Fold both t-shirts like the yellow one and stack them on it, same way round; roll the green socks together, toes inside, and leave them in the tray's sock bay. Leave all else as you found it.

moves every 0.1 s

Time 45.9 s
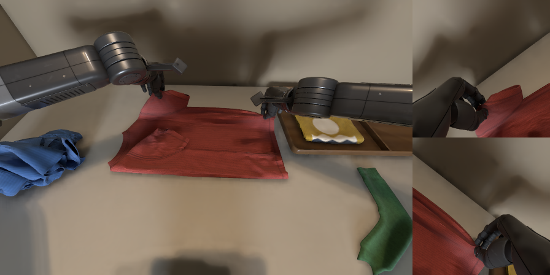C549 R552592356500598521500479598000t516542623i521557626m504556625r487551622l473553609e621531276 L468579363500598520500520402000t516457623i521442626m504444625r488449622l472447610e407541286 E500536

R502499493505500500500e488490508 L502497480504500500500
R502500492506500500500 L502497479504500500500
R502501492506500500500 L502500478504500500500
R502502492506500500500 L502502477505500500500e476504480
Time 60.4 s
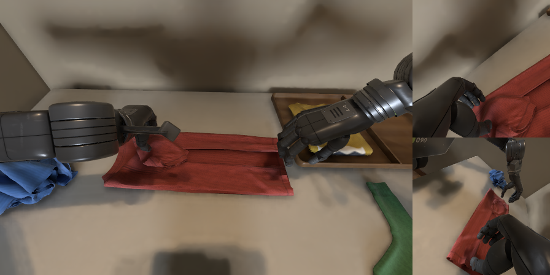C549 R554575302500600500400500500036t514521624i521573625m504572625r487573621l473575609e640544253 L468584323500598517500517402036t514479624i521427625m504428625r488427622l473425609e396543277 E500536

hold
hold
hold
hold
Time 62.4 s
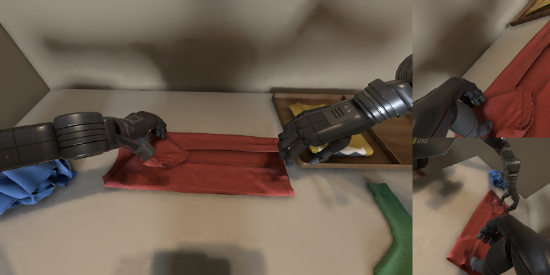C549 R555575301500600500400500500036t514521624i521573625m504572625r487573621l473575609e640544253 L469597330508598520464521409036t514479624i521427625m504428625r488427622l473425609e388551268 E500536

L502503483499504500500
L502503482499504500500
L503503481500505500500
L502502481500505500500
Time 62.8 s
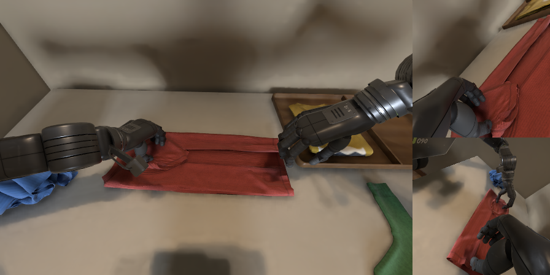C549 R555575302500600500400500500036t514521624i521573625m504572625r487573621l473575609e640544253 L469597323509598519458521412036t514479624i521427625m504428625r488427622l473425609e385551265 E500536

L502502480500504500500
L502502480499504500500
L503503481499504500500
L503502483500504500500
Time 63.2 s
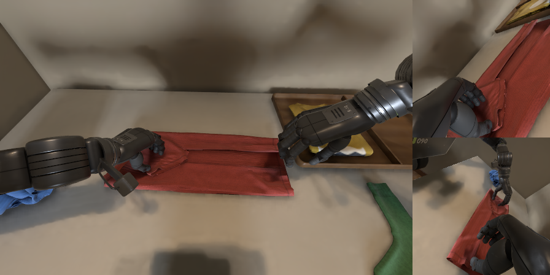C549 R555575302500600500400500500036t514521624i521573625m504572625r487573621l473575609e640545253 L469598316510598519453521414036t514479624i521427625m504428625r488427622l473425609e383552260 E500536

L503502487500505501500
L503501492500505501500
L504499496499506501500
L505496498499506501500t501501500m500499500r500499500l500499500
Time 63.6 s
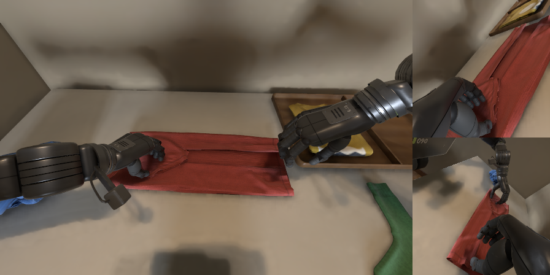C549 R555575302500600500400500500036t514521624i521573625m504572625r487573621l473575609e640545253 L469598312511598518448521417036t514479624i521427625m504428625r488427622l473425609e381552258 E500536

L506492499498506501500
L508490499497507501500i500499500m500499500l500499500
L509487500497507502500t500501500m500499500
L510486500497507502500t500501500i500498500m500499500r500499500l500499500e493489488
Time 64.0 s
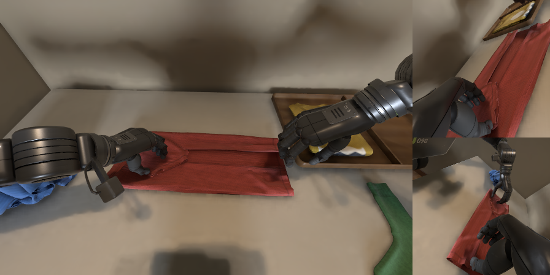C549 R555575302500600500400500500036t514521624i521573625m504572625r487573621l473575609e640545253 L471594312511598514440518422038t515479624i521427625m504427625r488426622l472424609e382549260 E500536

L509486499498506502500t500501500i500499500
L509488499498505502500
L506493499
L504498499499502501500
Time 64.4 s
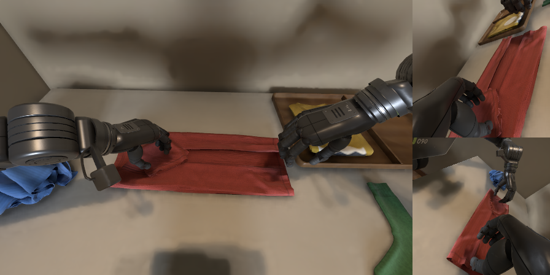C549 R555575301500600500400500500036t514521624i521573625m504572625r487573621l473575609e640544253 L474588312509599511434514426039t515480624i521426625m504426625r488425622l472423609e384544262 E500536

hold
hold
hold
hold
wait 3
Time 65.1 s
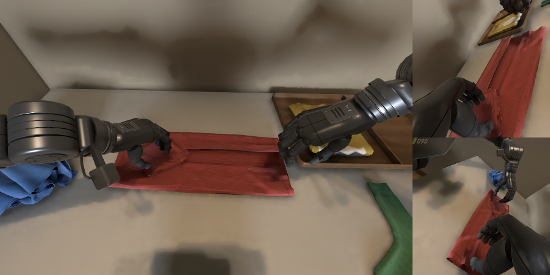C549 R555575301500600500400500500036t514521624i521573625m504572625r487573621l473575609e640544253 L474588312509599511434514426039t515480624i521426625m504426625r488425622l472423609e384544262 E500536

R501502500 L505498502499503500500t500501500m500499500
R501504500m500501500l500501500 L508495506499506501500i500499500r500499500l500499500
R501505499 L510493509499508501500
R502505499t501499500 L511493509499508501500t500501500
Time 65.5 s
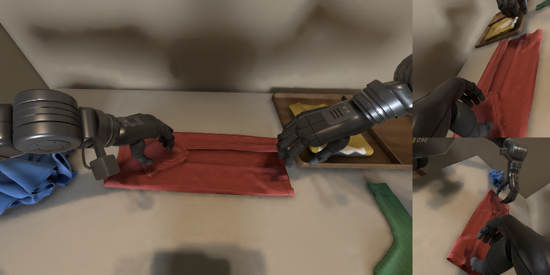C549 R554576301500600500400500500036t514521624i521573625m504573625r487573621l473575609e640545253 L475586314509599509429513431041t515481624i521425625m504425626r488425622l472423609e386543265 E500536

R501505499 L512492509499508501500
R501505500t500499500i500501500m500501500r500501500l500501500 L514492510499509501500t500501500m500499500l500499500
R501505500 L515493511499510501500
R502506500t500499500i500501500r500501500l500501500 L516493511499510502500t500501500i500499500r500499500l500499500
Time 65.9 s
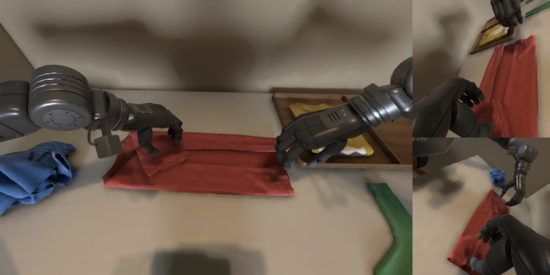C549 R554577301500600500400500500038t515520624i521573625m504574625r487574621l473576609e640545253 L480583318509599506421511440042t515482624i521425625m504424626r488424622l472422609e390541270 E500536

R501506499 L518493511500510502500
R501506499t500499500i500501500m500501500r500501500l500501500 L520494510500510502500t500501500m500499500l500499500
R501506499 L521495510499510501500
R501507500t500499500r500501500l500501500 L522496511499511501500t500501500i500499500r500499500l500499500e507502507
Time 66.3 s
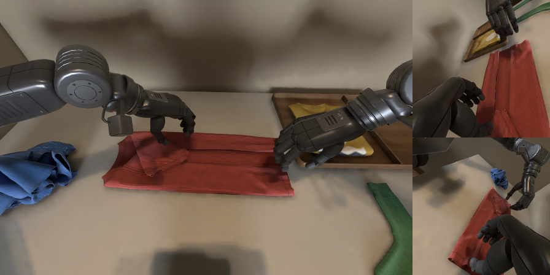C549 R554579301500600500400500500040t515520624i521574625m504575625r487575621l472577609e640546253 L487580323507600504413508452044t515482624i521424625m504423626r488424622l472421609e397540278 E500536

R501507500 L523496511499511501500
R501506499t500499500i500501500m500501500r500501500l500501500 L524497511499511502500t500501500m500499500r500499500l500499500
R501506499t500499500 L526499510499511502500
R501507499t500498500i500501500r500501500l500501500 L527500510500511502500t500501500i500499500r500499500l500499500
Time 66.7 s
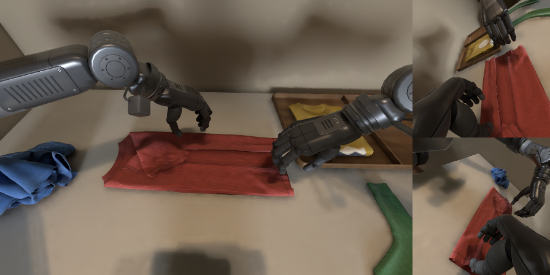C549 R554582301500600500400500500041t515519624i521575625m504575625r487576621l472578609e640546253 L496579328505600502406506466045t515483624i521423625m504423626r488423622l472420609e406539286 E500536

R501507499t500499500 L529501509500511502500
R501507499t500499500i500501500m500501500r500501500l500501500 L531503509500512502500t500502500i500498500m500499500r500498500l500499500
R501507500 L534504509500512502500r500499500e519507511
R501507500t500499500i500501500r500501500l500501500 L536505510500512502500m500499500r500499500l500499500e522507511
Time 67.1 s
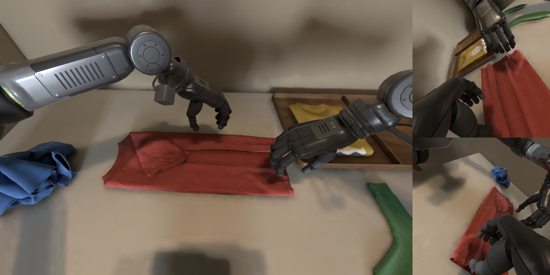C549 R553584301500600500400500500043t515518624i521576625m504576625r487577621l472579609e640547253 L507580331503600501402503482048t515485624i521422625m504422626r488421622l472419609e419540293 E500536

R501507499 L537506509500511502500e524507511
R501507499t500499500i500501500m500501500r500501500l500501500 L537507508500510501500m500499500r500499500l500499500e523509509
R501507499t500499500 L536507506500508501500
R501506499t500499500i500501500m500501500r500501500l500501500 L535507505500507501500
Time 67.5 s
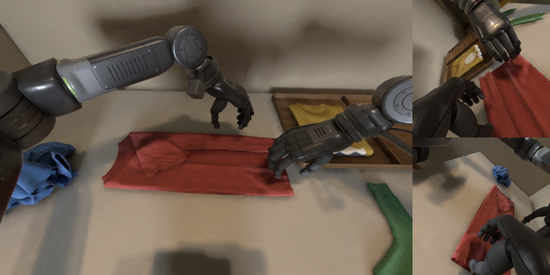C549 R553586301500600500400500500045t515517624i521577625m504577625r487578621l472579609e640548252 L521582335501600500400501496049t515485624i521421625m504421626r487420622l472418609e435542299 E500536

R501507499 L534508503
R502506500t500499500i500501500m500501500r500501500l500501500 L532508502500502500500
R501506500 L530508501
R501505499t500499500r500501500l500501500 L528508501
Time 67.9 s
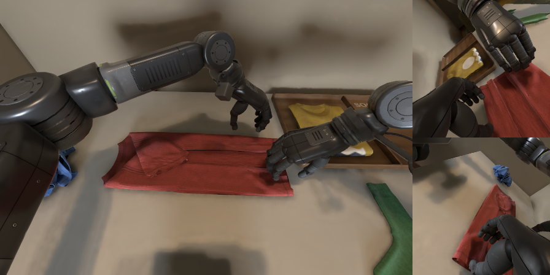C549 R553589301500600500400500500047t515516624i521578625m504578625r487578621l472580609e640548253 L534585336500600500400500500049t515485624i521421625m504421626r487420622l472418609e448544301 E500536

R501505499 L527509501e506503501
R501505499t500499500i500501500m500501500l500501500 L526510501
R501506500 L525510501
R501505500r500501500 L523509500
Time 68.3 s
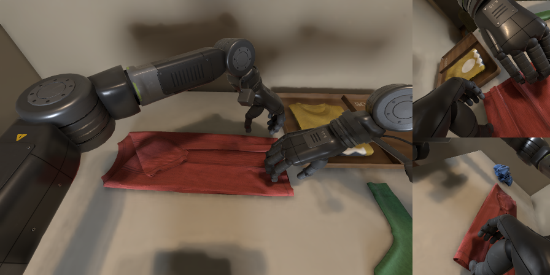C549 R552590301500600500400500500048t514515624i521579625m504579625r487579621l472581609e639549253 L544588336500600500400500500049t515485624i521421625m504421626r487420622l472418609e458545301 E500536

R501505499 L521509500
R501504499 L519508500
L513506501
hold
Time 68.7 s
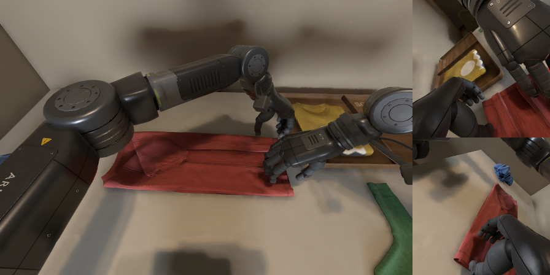C549 R552591301500600500400500500049t514515624i521579625m504579625r487580621l472581609e639549253 L551591336500600500400500500049t515485624i521421625m504421626r487420622l472418609e465547300 E500536

hold
hold
hold
R503504500500500501500 L504503499500500501500
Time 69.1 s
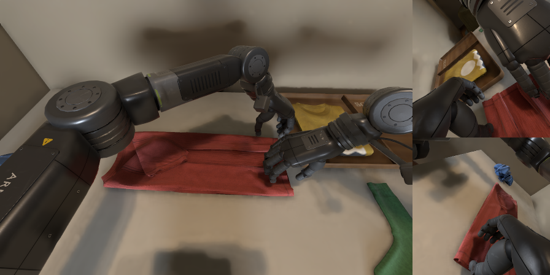C549 R552591301500600500400500500049t514515624i521579625m504579625r487580621l472581609e639549253 L551591336500600500400500500049t515485624i521421625m504421626r487420622l472418609e465547300 E500536

R504507500500500502500 L505506499500500502500
R504510500500500503500 L507509499500500503500
R504511500500500503500 L507511500500500503500
R503511500500500503500 L507511500500500503500
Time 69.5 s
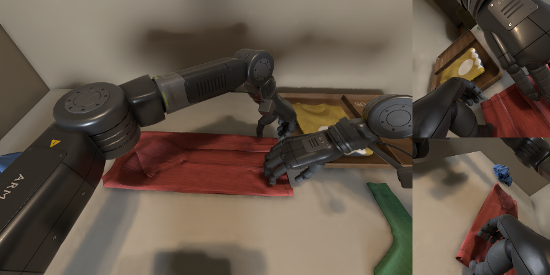C549 R553594301497600500400497500049t514515624i521579625m504579625r487580621l472581609e640551251 L552594336497600500400497500049t515485624i521421625m504421626r487420622l472418609e468548300 E500536

R503511500 L506511500
R502511500500500502500 L504511500500500502500
R502511500 L503511500
R502510499500500501500 L503510501501500501500
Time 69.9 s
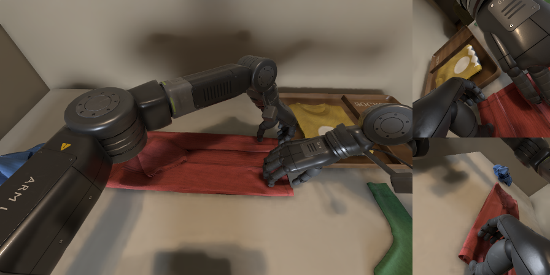C549 R553598301494600500400494500049t514515624i521579625m504579625r487580621l472581609e640552250 L553598336494600500400494500049t515485624i521421625m504421626r487420622l472418609e471549299 E500536

R502510499500500501500 L503509501501500501500
R502509500 L502508500500500501500
R502508500500500501500 L502507500
R502506500 L501507501
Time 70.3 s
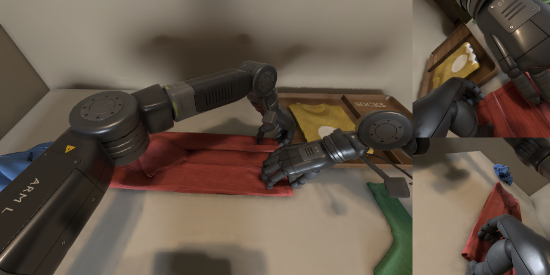C549 R553601301493600500400493500049t514515624i521579625m504579625r487580621l472581609e640553250 L554601336494600500400494500049t515485624i521421625m504421626r487420622l472418610e471551299 E500536

R501505499e494496515 L502506501
Rt501499500 L501505501500500501500e482498503
R502504500i499501500m501500500
Li499499500
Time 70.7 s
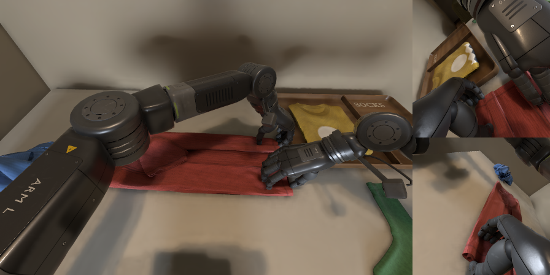C549 R553602301493600500400493500049t515515624i521579625m504579625r487580621l472581609e641553251 L554602336494600500400494500049t515485624i521421625m504421625r487420622l472418610e472551299 E500536

Rt501499501
Rm500501500
R501504499t500503500i500499500m500499500r500495500l500496500 Lt501496500i500501500m500501500r500505500l500504500
Rt501511499i500494500m500497500r500494500l500495500 L500504501t501488499i500506500m500503500r500506500l500506500
R499505499t501518497i500491499m500495499 L498504501t502481497i500510499m500505499
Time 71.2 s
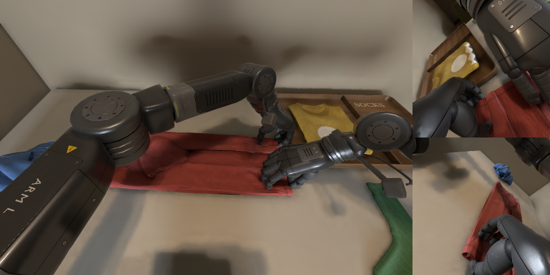C549 R553602301493600500400493500043t515519624i521576625m504577625r487575621l472577609e640552251 L554602336494600500400494500041t515479624i521423625m504423625r488425622l472423609e472551299 E500536

Rt502521496i500489498m500494499r500497500l500497500 L497504501t501480496i500512499m500506499r500504500l500504500
R498504499t501517496i500490498m500493499r500496500l500495500 L497504501t501485496i500510498m500507499r500505500l500505500
R499503499t501510498i500491499m500494500r500495500l501494500 L498503500t500490498i500508499m500506500r500506500l500506500
Rt500507499i500493499m500494500r500494500l501494500 L499503500t500493499i500507499m500505500r500506500l501505500
